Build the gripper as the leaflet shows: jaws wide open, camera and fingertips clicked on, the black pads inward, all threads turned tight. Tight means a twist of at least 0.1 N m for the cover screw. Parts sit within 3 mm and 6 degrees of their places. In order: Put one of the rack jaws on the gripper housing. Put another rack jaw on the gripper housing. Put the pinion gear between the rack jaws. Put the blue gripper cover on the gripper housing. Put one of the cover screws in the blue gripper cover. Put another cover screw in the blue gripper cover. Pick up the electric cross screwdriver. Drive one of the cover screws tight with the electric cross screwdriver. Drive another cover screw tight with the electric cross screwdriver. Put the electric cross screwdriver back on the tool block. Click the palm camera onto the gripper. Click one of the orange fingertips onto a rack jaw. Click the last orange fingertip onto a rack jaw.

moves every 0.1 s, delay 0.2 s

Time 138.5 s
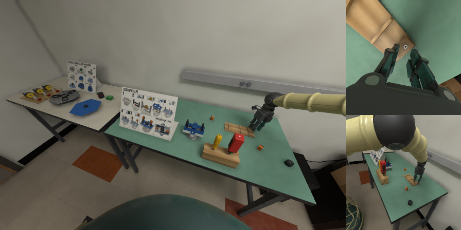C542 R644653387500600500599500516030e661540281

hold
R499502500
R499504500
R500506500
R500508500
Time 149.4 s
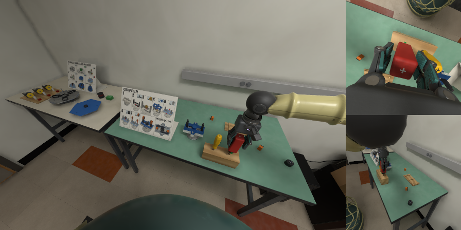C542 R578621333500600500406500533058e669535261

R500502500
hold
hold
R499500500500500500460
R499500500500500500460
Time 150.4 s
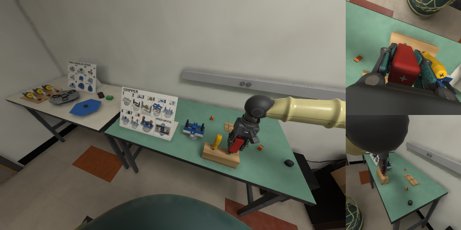C542 R578624333500600500406500533042e670537261

hold
hold
hold
hold
R500495500
R499489500
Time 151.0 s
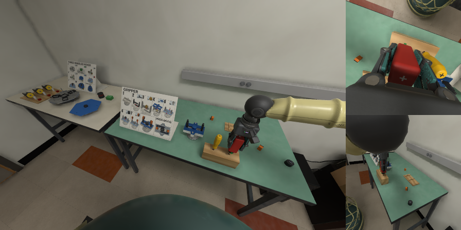C542 R578624333500600500406500533042e670537261

R499479500
R499471500
R499464500
R499460501
R499459507
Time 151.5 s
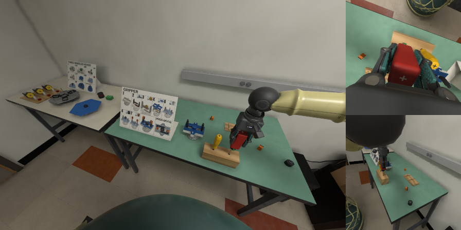C542 R578614333500600500406500533042e670534259

R498461515
R495464526
R492467535
R485475539
R476485539
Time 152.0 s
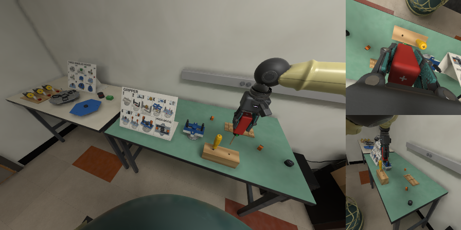C542 R577594342500600500406500533042e666525259

R465497534
R455505527e471492543
R449512522502500500500
R448515519
R452515516
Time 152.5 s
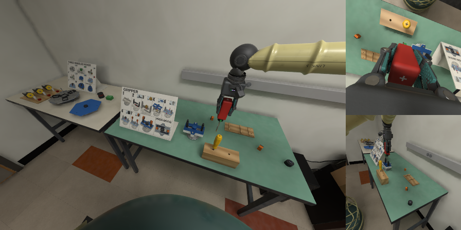C542 R560590360500600500406500533042e651517280

R457512513
R466511510
R474510508
R482509506
R487509504
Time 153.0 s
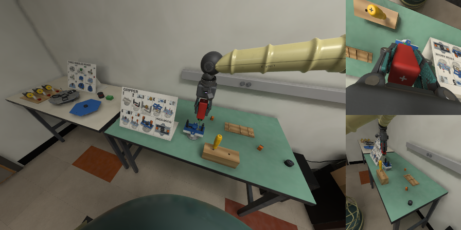C542 R539597368500600501406500533042e635515299

R492508502
R496506501
hold
hold
hold
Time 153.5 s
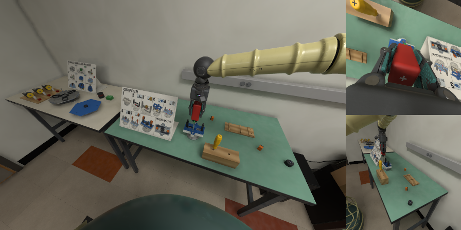C542 R532602370500600501406500533042e630517305

R500500499
R500503499
R501506500
R500506500
R500506499
R500506499
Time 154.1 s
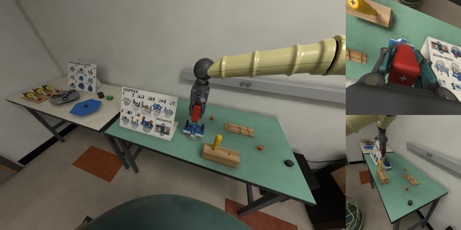C542 R533603370500600501406500533042e630517305

R500507500
hold
hold
hold
R500507500
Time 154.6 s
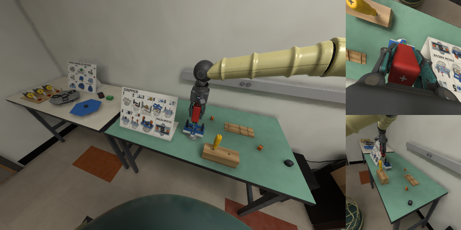C542 R533605370500600501406500533042e630518306

hold
hold
R500507500
R500507500
hold
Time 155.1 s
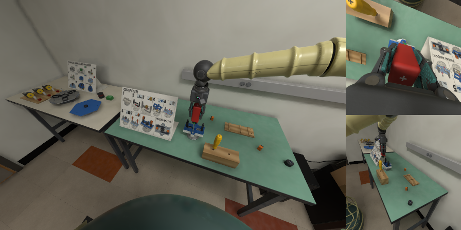C542 R533605370500600501406500533042e630518306

R500507501
hold
R500507500
R500507500
hold
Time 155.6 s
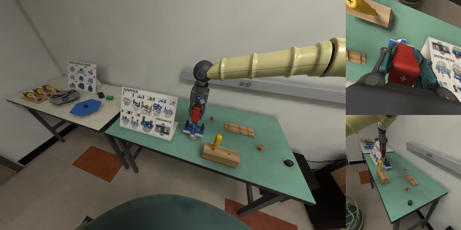C542 R533605370500600501406500533042e630518306

hold
hold
R500507500
R500507500
hold
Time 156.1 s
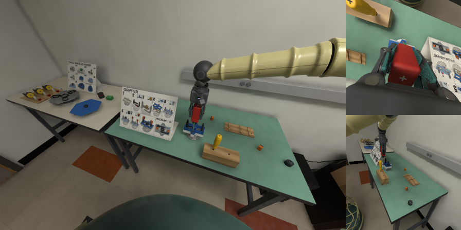C542 R533606370500600501406500533042e630518306

hold
R500507501
hold
R500507500
hold
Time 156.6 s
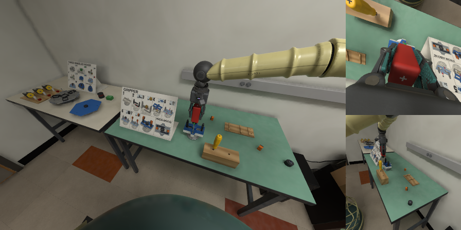C542 R533606370500600501406500533042e630518306

hold
hold
R500507500
hold
R500507500
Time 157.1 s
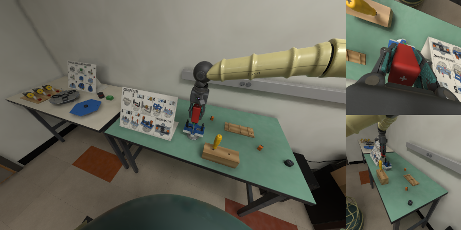C542 R533606370500600501406500533042e630518306

hold
hold
hold
R500507501
R500507501500502500500
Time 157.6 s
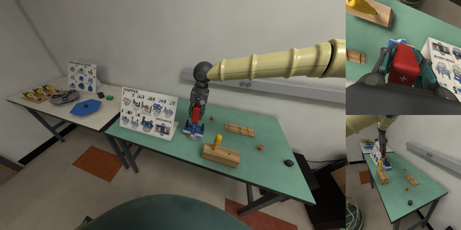C542 R533606370500600501405500532042e630519306

hold
hold
hold
R501505500500500500500
R501503500500497500500
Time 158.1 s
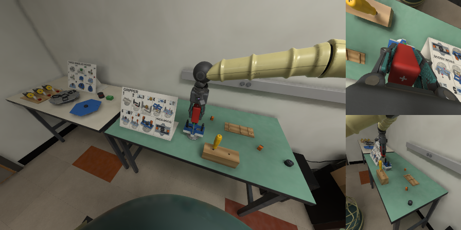C542 R532606370500600501405500532042e630519306

R500500500
R500497500
R500492500
R500486500
R501483503
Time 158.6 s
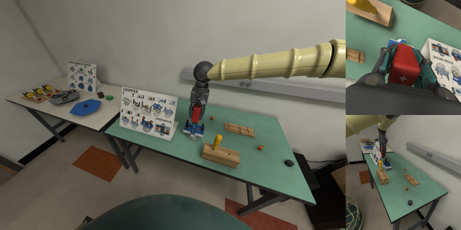C542 R533606370500600501404499529042e630519306

R502484508
R505487515
R507491521
R510495527
R511498531
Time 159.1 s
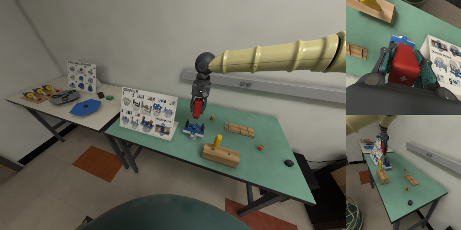C542 R535599375500600501404500529042e630517305

R510502529
R509505524
R506507517
R503507511
R501506505
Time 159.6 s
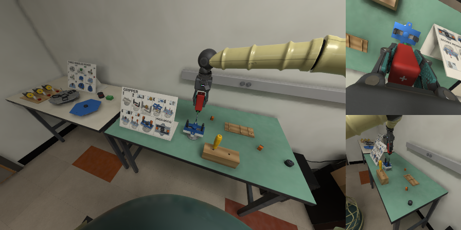C542 R540600389500600500404500529042e628521309

R500504501
hold
R500500500
hold
hold
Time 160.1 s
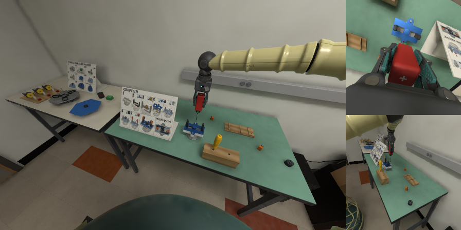C542 R541602391500600501404500529042e627523311

hold
R499501499
R499504500
R499506500
R499506500
R499506499
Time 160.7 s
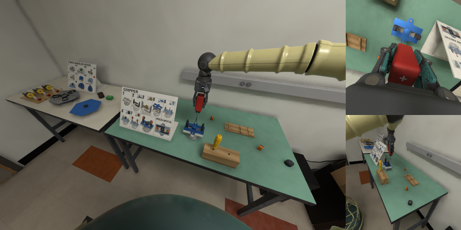C542 R540604392500600501404500529042e627523311

R500506500
R500507500
R500508501
hold
hold
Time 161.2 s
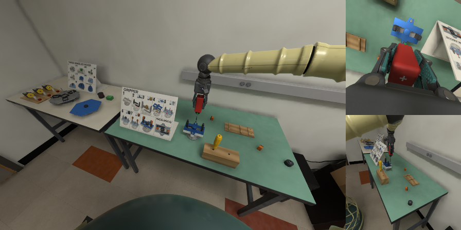C542 R540605392500600501404500529042e627524312

hold
hold
hold
hold
R500507500
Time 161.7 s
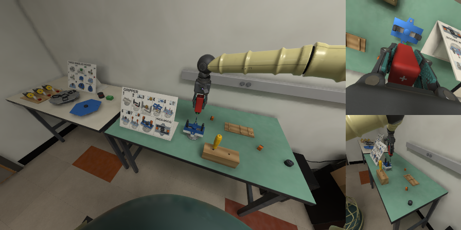C542 R540605392500600501404500529042e627524312

R500507500
hold
R500507500
R500508500
hold
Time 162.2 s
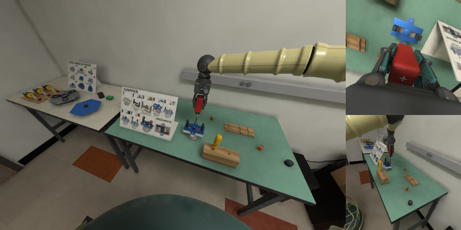C542 R540606392500600501404500529042e627524312

hold
hold
hold
hold
R500507501
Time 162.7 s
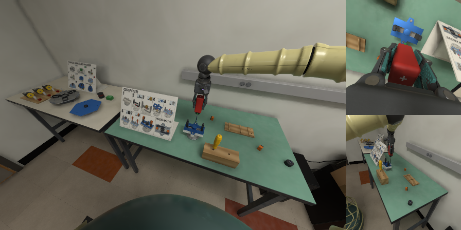C542 R540606392500600501404500529042e627524312

hold
R500508500
hold
hold
R500507501
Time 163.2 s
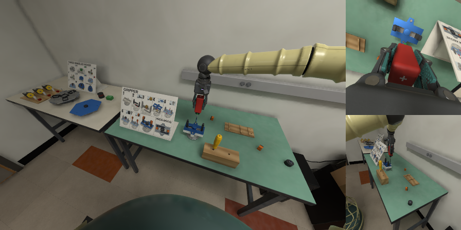C542 R540606392500600501404500529042e627525312

hold
hold
R500507500
hold
hold
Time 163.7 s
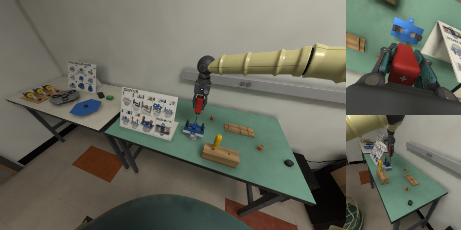C542 R540606392500600501404500528042e627525312

R500508500500501500500
hold
hold
hold
R500507501
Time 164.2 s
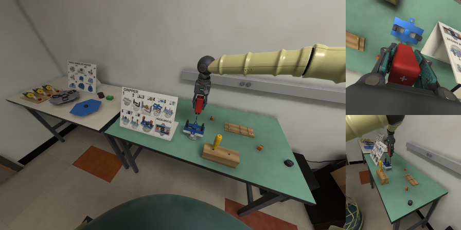C542 R540607392500600501404500527042e628525312

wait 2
R500505501500499500500
R500503500500497500500
R500500500
R500498500
R499493500500501500500
